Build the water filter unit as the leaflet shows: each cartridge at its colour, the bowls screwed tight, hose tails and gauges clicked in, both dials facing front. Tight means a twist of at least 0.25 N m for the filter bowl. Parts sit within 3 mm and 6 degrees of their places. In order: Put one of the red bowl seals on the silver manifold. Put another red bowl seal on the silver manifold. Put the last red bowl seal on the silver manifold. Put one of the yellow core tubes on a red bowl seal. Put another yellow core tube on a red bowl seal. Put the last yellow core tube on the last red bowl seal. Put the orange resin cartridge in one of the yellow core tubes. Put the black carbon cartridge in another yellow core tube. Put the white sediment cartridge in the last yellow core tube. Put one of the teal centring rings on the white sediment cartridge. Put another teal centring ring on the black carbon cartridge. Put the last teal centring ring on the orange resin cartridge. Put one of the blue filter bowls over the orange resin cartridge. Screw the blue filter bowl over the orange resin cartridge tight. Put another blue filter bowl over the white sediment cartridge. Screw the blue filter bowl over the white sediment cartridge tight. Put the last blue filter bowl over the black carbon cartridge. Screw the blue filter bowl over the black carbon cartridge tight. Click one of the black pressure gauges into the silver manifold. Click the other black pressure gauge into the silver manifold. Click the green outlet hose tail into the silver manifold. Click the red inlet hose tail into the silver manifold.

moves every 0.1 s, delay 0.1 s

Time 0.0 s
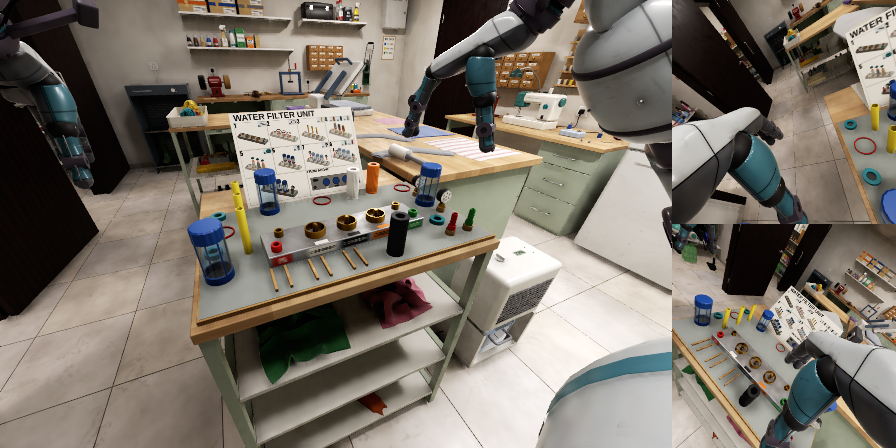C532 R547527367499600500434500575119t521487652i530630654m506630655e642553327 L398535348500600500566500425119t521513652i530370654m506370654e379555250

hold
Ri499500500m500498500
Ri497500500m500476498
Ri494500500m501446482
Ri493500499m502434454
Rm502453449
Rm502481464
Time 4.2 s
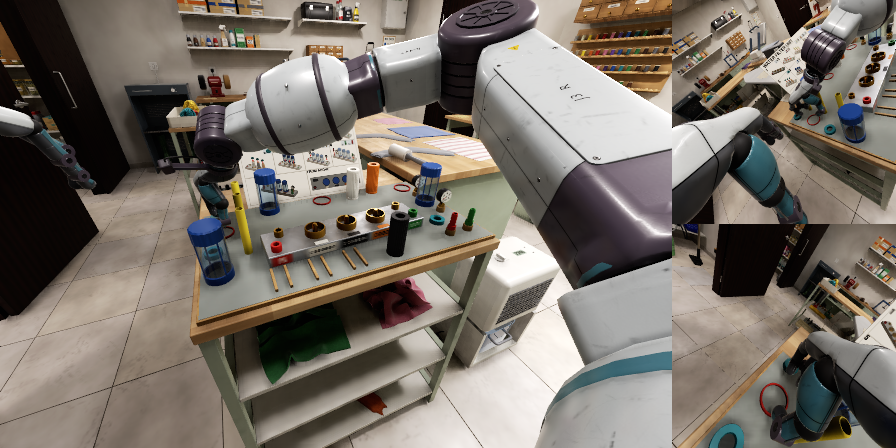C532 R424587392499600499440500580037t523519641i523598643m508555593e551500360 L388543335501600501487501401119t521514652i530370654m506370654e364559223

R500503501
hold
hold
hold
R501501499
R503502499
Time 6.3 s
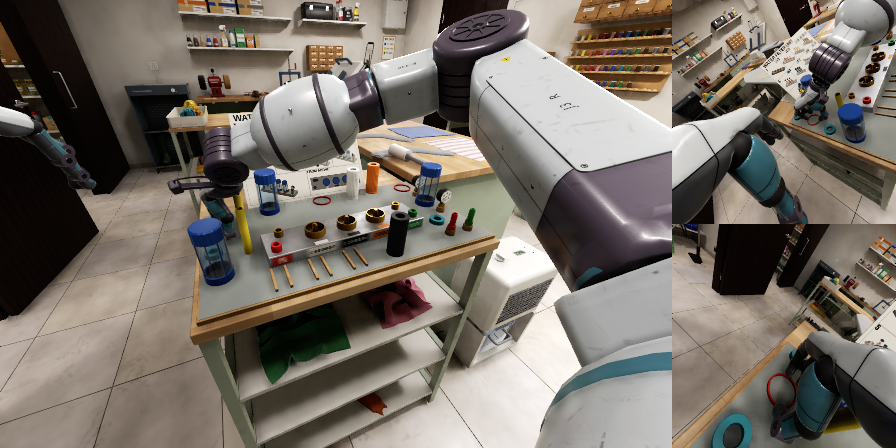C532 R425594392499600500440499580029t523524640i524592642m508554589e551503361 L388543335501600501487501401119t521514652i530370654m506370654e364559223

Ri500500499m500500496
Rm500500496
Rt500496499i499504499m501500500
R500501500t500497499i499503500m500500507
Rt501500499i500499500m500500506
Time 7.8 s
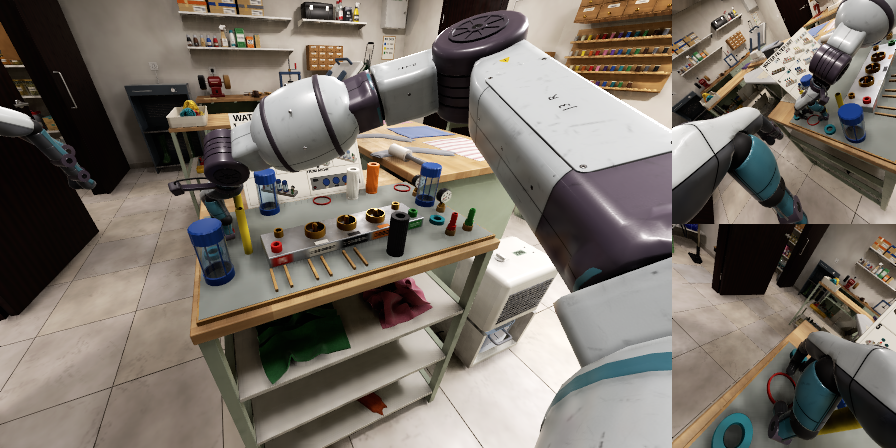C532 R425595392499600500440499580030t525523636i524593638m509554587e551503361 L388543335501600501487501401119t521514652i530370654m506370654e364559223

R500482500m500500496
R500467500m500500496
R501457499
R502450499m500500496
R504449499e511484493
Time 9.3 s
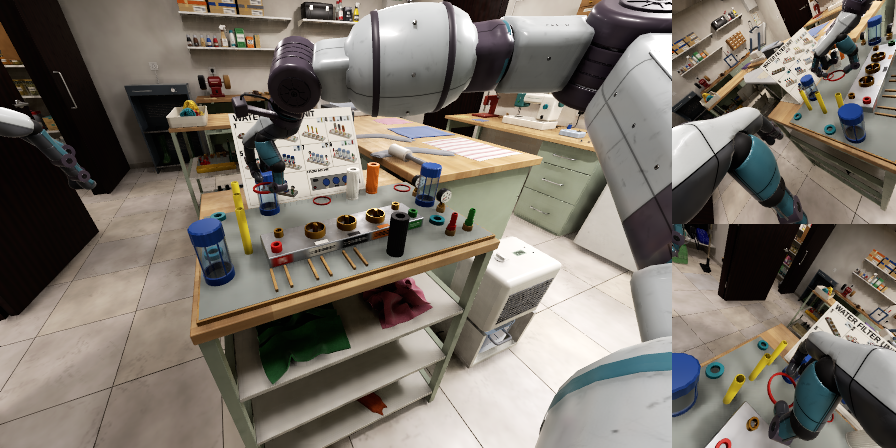C532 R466561385498600501435498576031t524523636i524593638m509556579e599502351 L388543335501600501487501401119t521514652i530370654m506370654e364559223

R550519492499498499500
R546525492499498499500
R536531494
R523534496499499499500
R511530499
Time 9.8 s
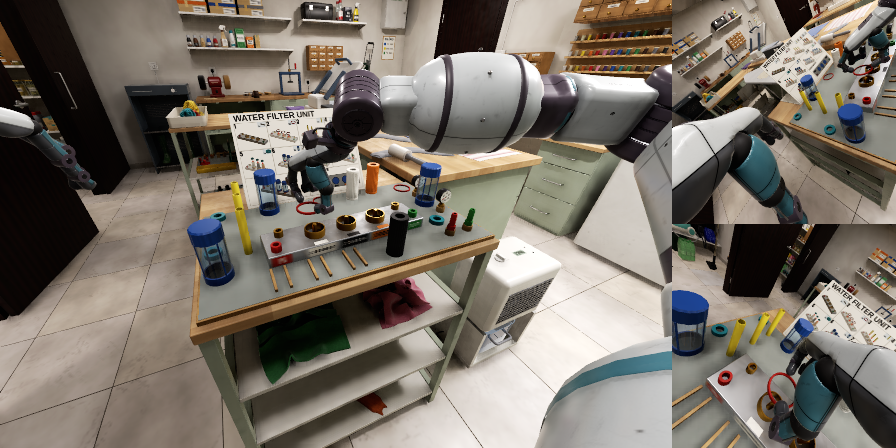C532 R487576381499600500433499574031t524523636i524593638m509556579e619519344 L388543335501600501487501401119t521514652i530370654m506370654e364559223

R504524500
R501515500
R500508499
R500503500
hold
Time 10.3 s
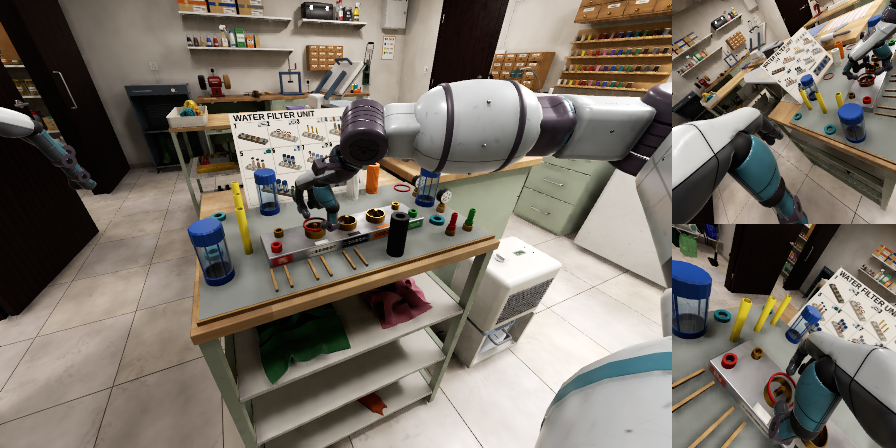C532 R488581381499600500433499574031t524523636i524593638m509556579e620521345 L388543335501600501487501401119t521514652i530370654m506370654e364559223

R500501500
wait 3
R499500500
R499502500
R499504501
R500505501
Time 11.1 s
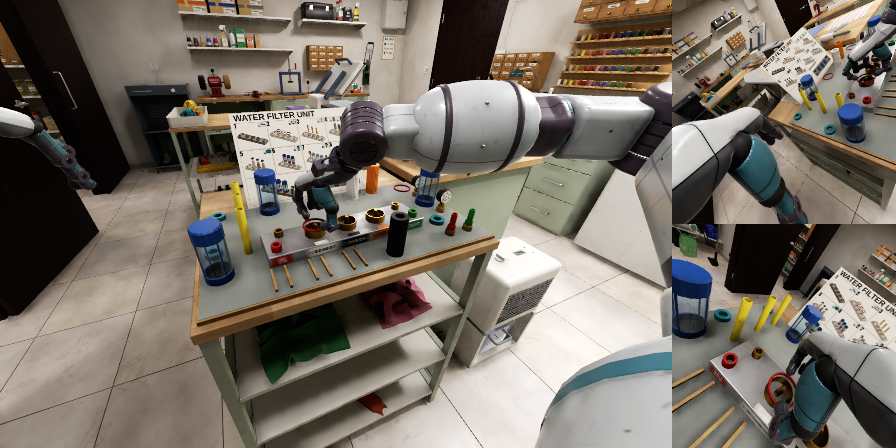C532 R487582381499600500433499574031t524523636i524593638m509556579e620521345 L388543335501600501487501401119t521514652i530370654m506370654e364559223

R500505500
R500506500
R500506500e500506501
R500506500
R500506500
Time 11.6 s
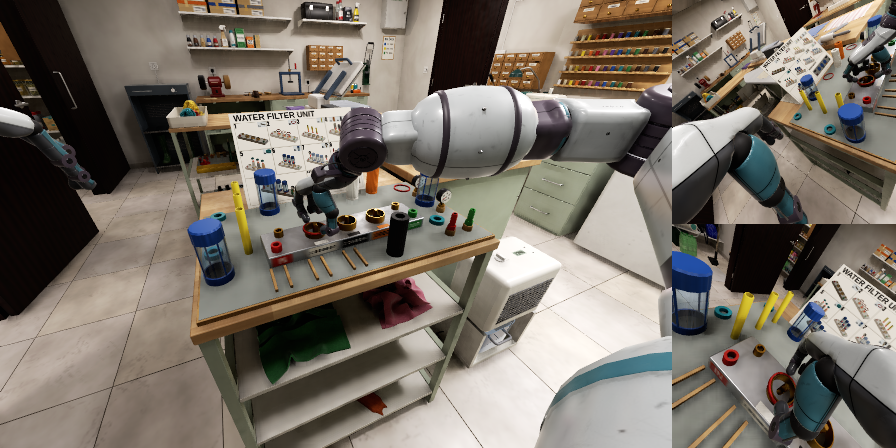C532 R488585382499600500433499574031t524523636i524593638m509556579e620523345 L388543335501600501487501401119t521514652i530370654m506370654e364559223

R499506500
hold
R500502500
hold
hold
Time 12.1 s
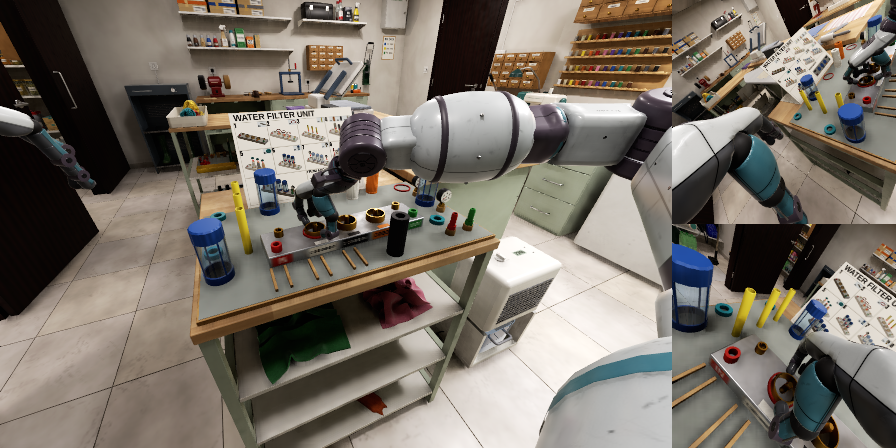C532 R487587381499600500433499574031t524523635i524593638m509556579e620523345 L388543335501600501487501401119t521514652i530370654m506370654e364559223

Rt500504499i500496498
Rt500501500i500499500
Rt500500501i500500501
Rt499499501i500501502
Rt499499502i500502503
Rt499499502i500502503
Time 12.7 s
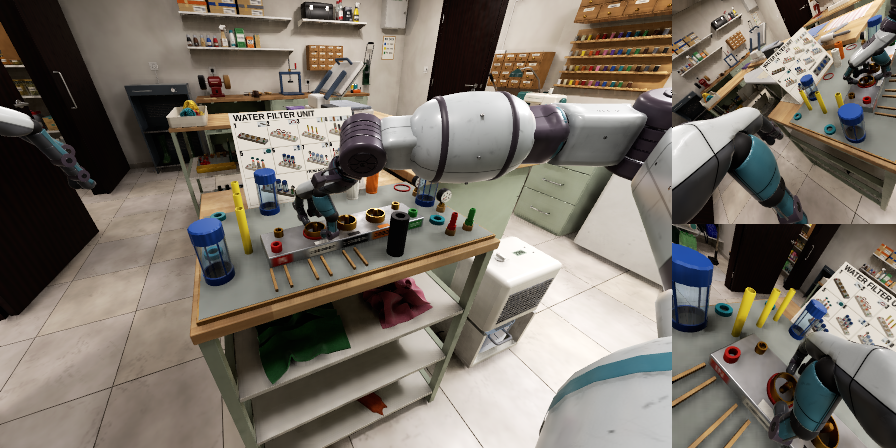C532 R487587381499600500433499574033t523522637i524595640m509556579e620523345 L388543335501600501487501401119t521514652i530370654m506370654e364559223

Rt498497506i499503505m500499502
Rt498497506m500499507
Rt499497504m500500507
R500502500500500500500t500499501i499503502m500500506
Rt500498500i499503501
R500502500m500499501
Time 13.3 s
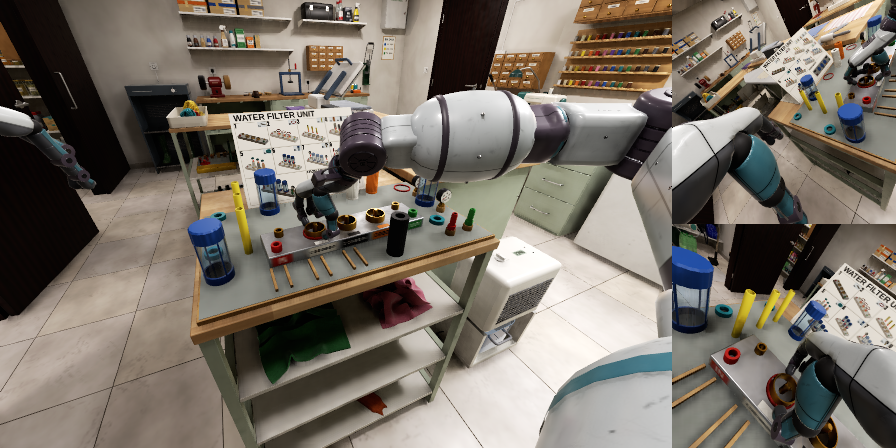C532 R487586382499600500433499574035t521520643i523596645m509555587e620523345 L388543335501600501487501401119t521514652i530370654m506370654e364559223

R501501501t501497500
R500499501
R500495501i499502500
R500486501t501500501
R500479505500499500500t500501500i500499499m500500503
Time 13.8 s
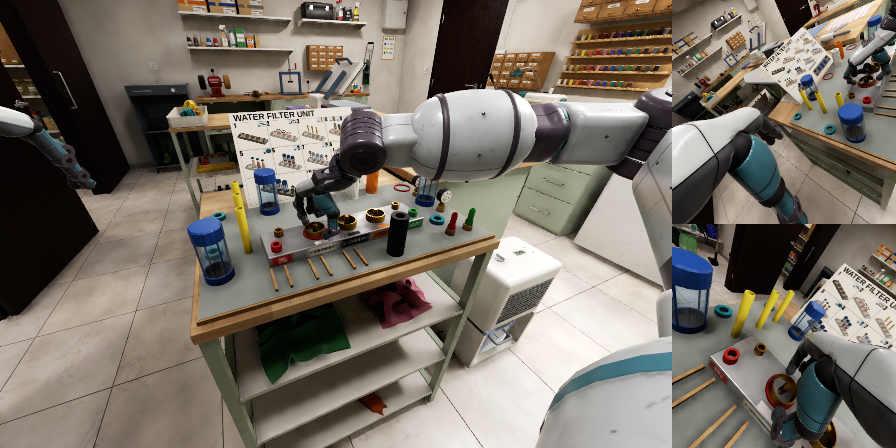C532 R487583382499600500433499574039t522517643i522600645m509554587e620522345 L388543335501600501487501401119t521514652i530370654m506370654e364559223

R500477517500497500500m500500504
R500482530500495500500i500499500m500500505
R500489543500492500500t500500499i500499499
R500497551500491500500
R501502555500491500500
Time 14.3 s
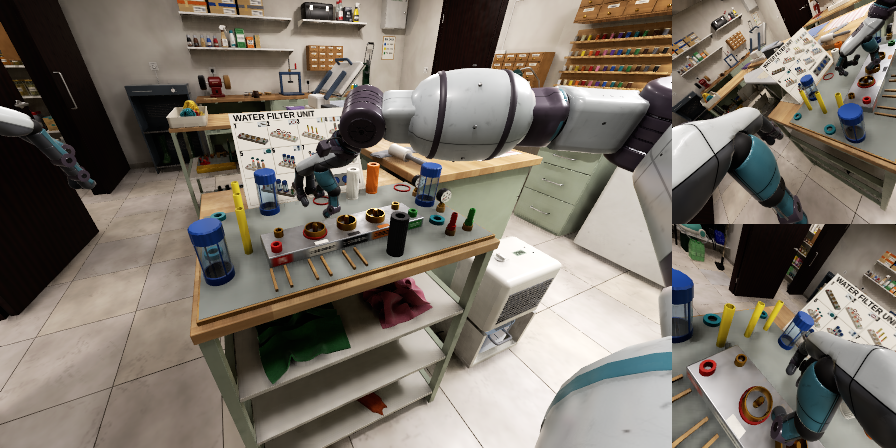C532 R487576396499600500426499568037t522519642i523598644m509554593e617519346 L388543335501600501487501401119t521514652i530370654m506370654e364559223

R501504556500491500500
R500504556500491500500e479497512
R500505556501490501500
R500507554501491501500
R501510551501492500500
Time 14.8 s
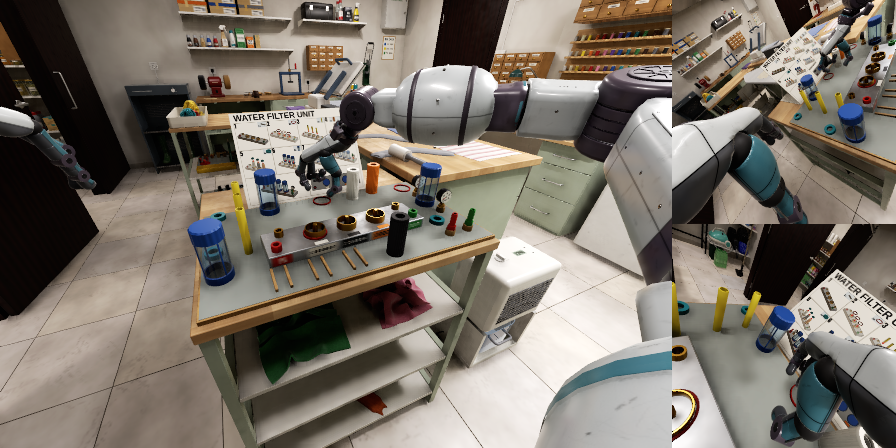C532 R488579427499600499415500553037t522519642i523597643m509554593e605517352 L388543335501600501487501401119t521514652i530370654m506370654e364559223

R500515542501493500500
R500520530501495500500
R500522516
R500518506501499501500
R501511501
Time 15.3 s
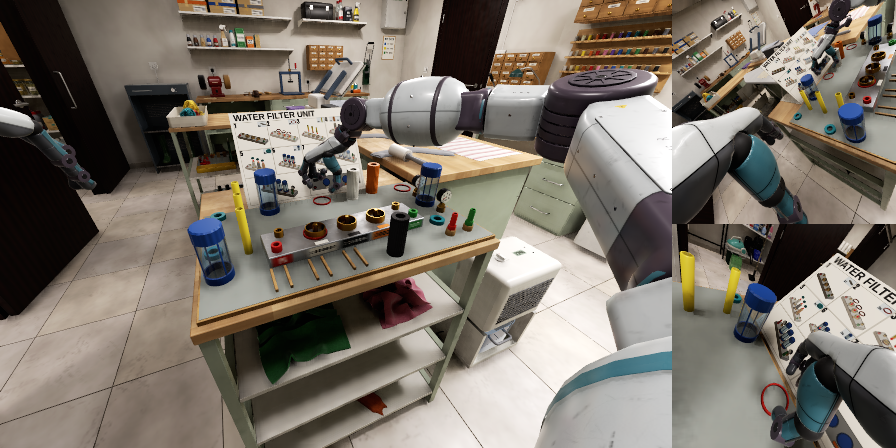C532 R488588441500600500411500546037t522519642i523597643m509554593e596519357 L388543335501600501487501401119t521514652i530370654m506370654e364559223

R501505500
hold
hold
R500501500
hold
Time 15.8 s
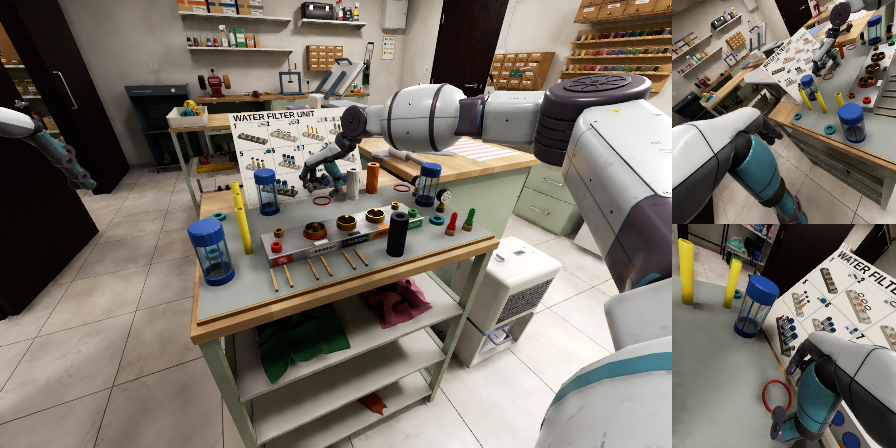C532 R488589441499600500411499546037t522519642i523597643m509554593e597520357 L388543335501600501487501401119t521513652i530370654m506370654e364559223

hold
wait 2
R501502500500500499500
R502504500
R502505500500501499500
R502506500
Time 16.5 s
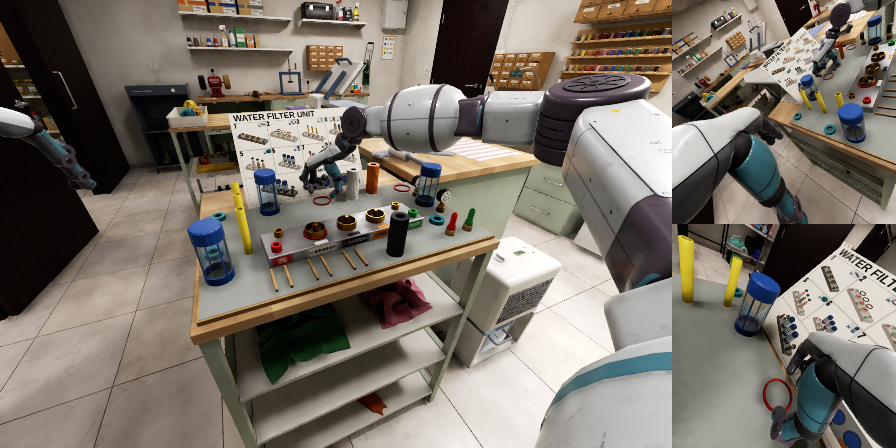C532 R489591441500600500411500546037t522519642i523597643m509554593e597520357 L388543335501600501487501401119t521514652i530370654m506370654e364559223

R501505500
R500505500
R500505501
R500506500
R500506500
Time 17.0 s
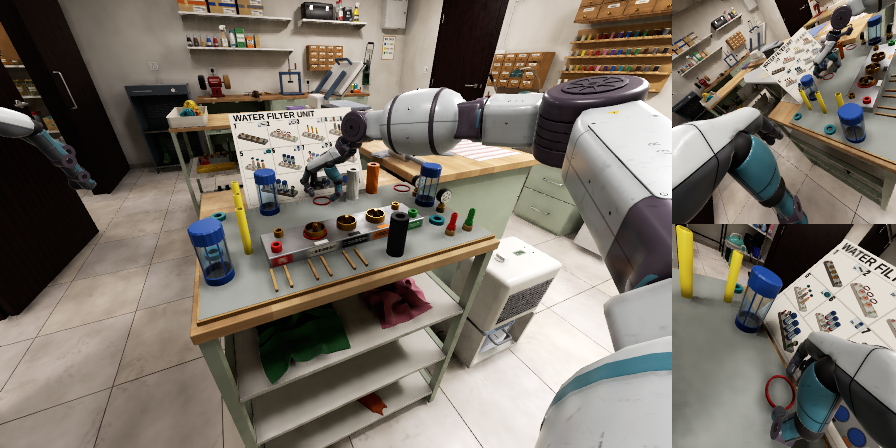C532 R489593441500600500412500547037t522519642i523597643m509554593e596521357 L388543335501600501487501401119t521513652i530370654m506370654e364559223

R500505500
R500505500t501502498i501499498
R500504500t500502500i500498500
R500500500t501505499i501495499m500500497
Rt501507499i501493499m500499496
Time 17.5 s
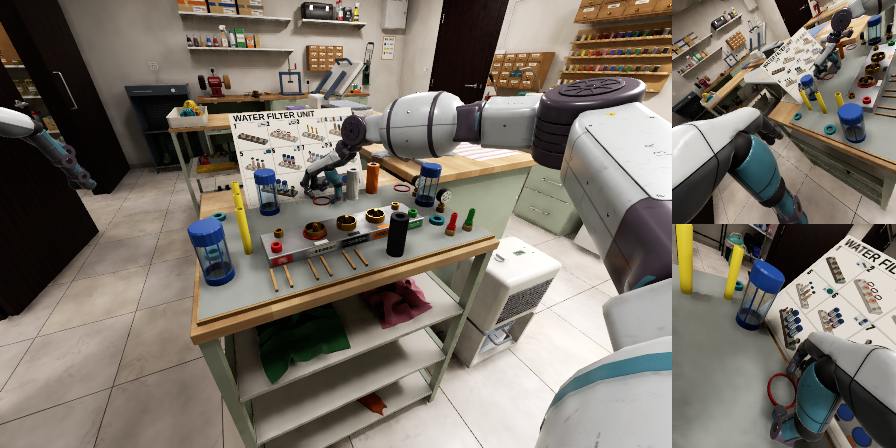C532 R489595441500600500412500547034t522521641i523595643m509554592e596521358 L388543335501600501487501401119t521514652i530370654m506370654e364559223

Rm500499496
Rm500500496
Rt500500499i500500499m500500496
Rt500501499i500499499m500500496
Ri500500499m500500496
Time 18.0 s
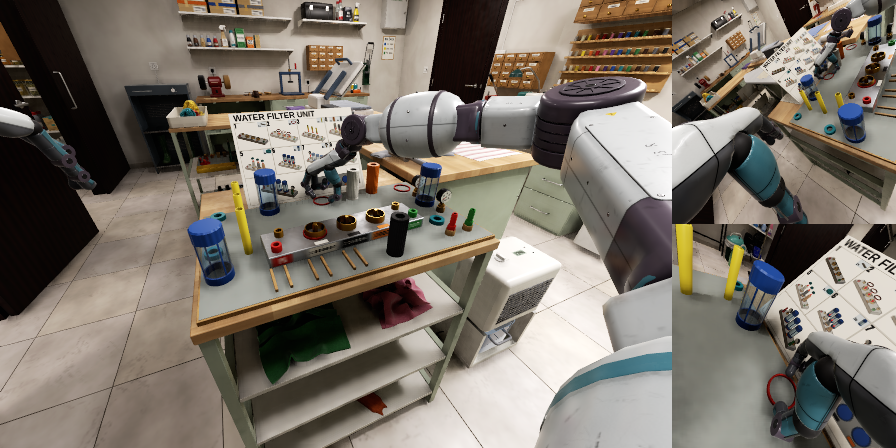C532 R489595441500600500412500547028t523524640i524592641m509554586e596521357 L388543335501600501487501401119t521514652i530370654m506370654e364559223

R500501500t500503499i500497499m500500496
Rm500500497
R500502500t501503498i501496498m500501497
hold
Rt501504498m500501498
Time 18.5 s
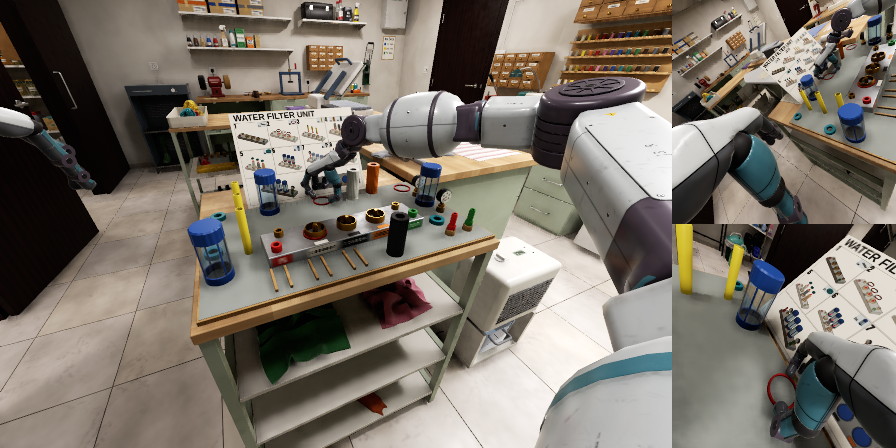C532 R489595441500600500412500547029t523524639i524592640m509554580e596521358 L388543335501600501487501401119t521514652i530370654m506370654e364559223

Rm500501499
Rm500501499
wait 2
R502493498
R506485494500499500500
R515479484500498500500
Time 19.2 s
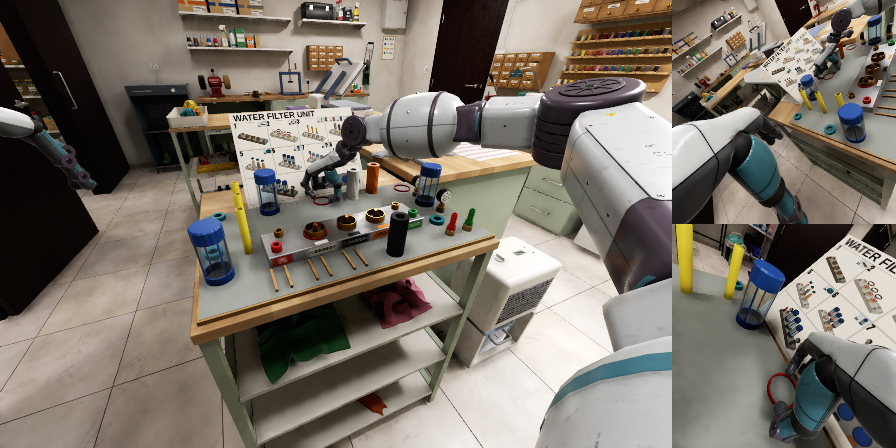C532 R490592440500600501411500547030t524524638i524592640m509556579e598521356 L388543335501600501487501401119t521513652i530370654m506370654e364559223

R524480474500496500500
R531482466500496500500
R535484462499495500500
R536484461499495500500
R536484461499495500500
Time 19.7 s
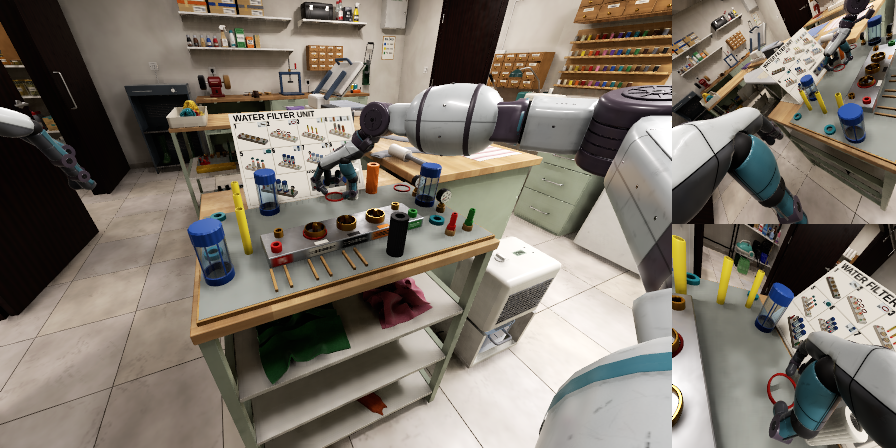C532 R503584425500600501409500541030t524524638i524592640m509556579e619526346 L388543335501600501487501401119t521514652i530370654m506370654e364559223

R536485460499495499500
R536485461499495499500
R533487464499495500500
R529491468498495500500
R523497476498496499500
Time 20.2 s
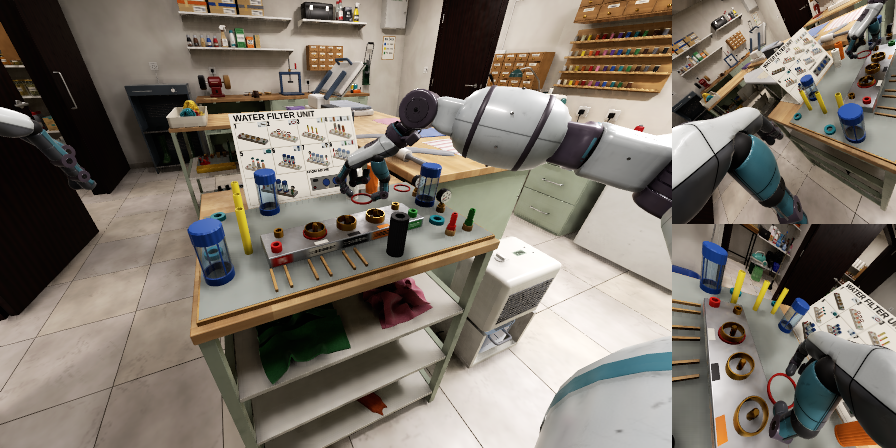C532 R520577406499600502406499533030t524524638i524592640m509556579e637542333 L388543335501600501487501401119t521514652i530370654m506370654e364559223

R516503483
R509509490499499499500
R503513496
R500510500
R500506501
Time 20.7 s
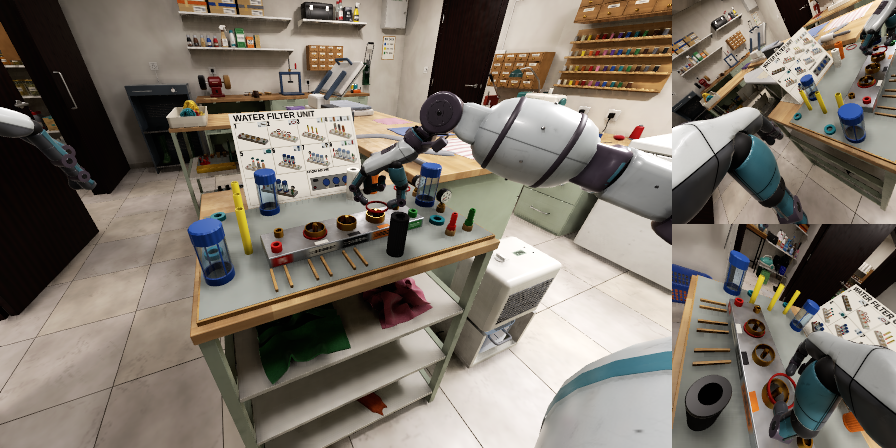C532 R526580399500600501405500530030t524524638i524592640m509556579e641548329 L388543335501600501487501401119t521514652i530370654m506370654e364559223

R500502500
hold
hold
hold
R499501500
R499502500
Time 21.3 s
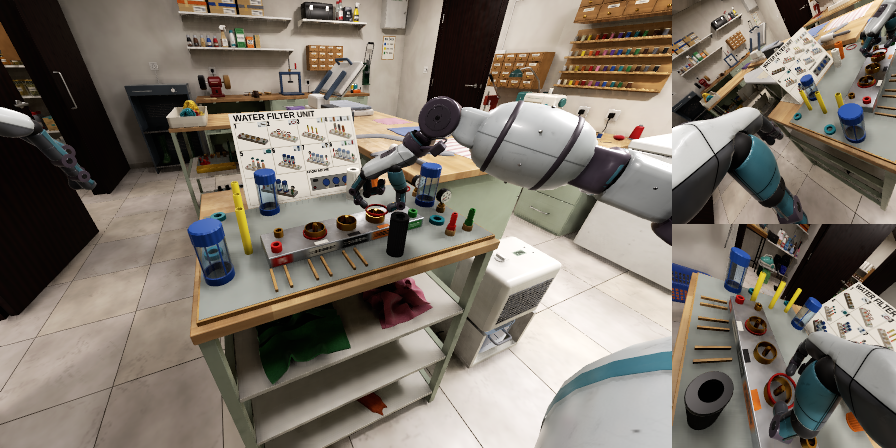C532 R526581400500600500405500530030t524524638i524592640m509556579e641548329 L388543335501600501487501401119t521513652i530370654m506370654e364559223

R499503500
R498503499
R498504499
R499505500
R500506500
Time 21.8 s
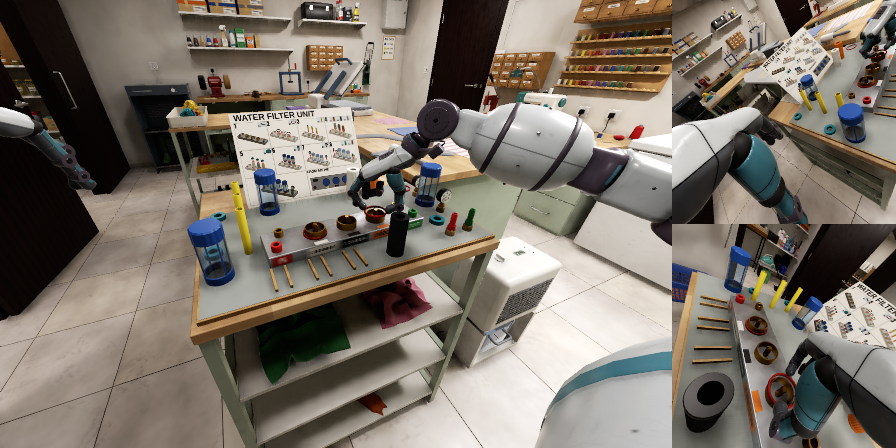C532 R526583399500600500405500530030t524524638i524592640m509556579e641548329 L388543335501600501487501401119t521514652i530370654m506370654e364559223

R501506500
R500506500
R500506501
R500505500
R500505500
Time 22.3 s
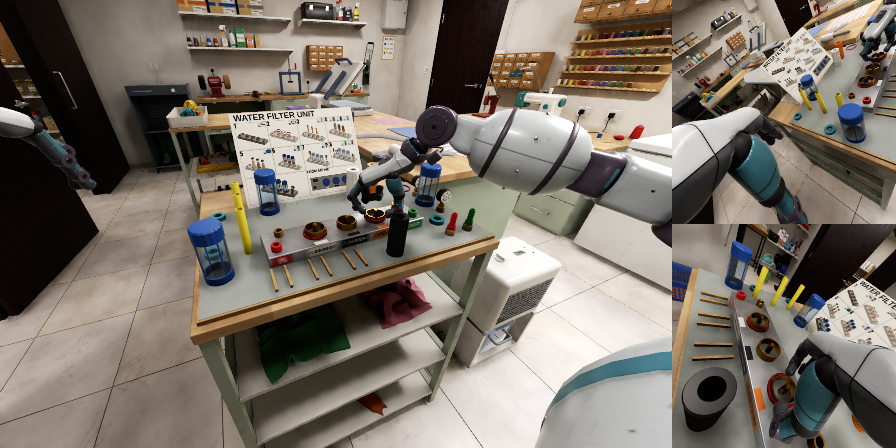C532 R526586399500600500405500530030t524524638i524592640m509556579e641549329 L388543335501600501487501401119t521514652i530370654m506370654e364559223

R500505500
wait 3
Rt499502499i500498499
Rt500501500i500499500
Rt500499501i500501501
Rt499500502i500501503
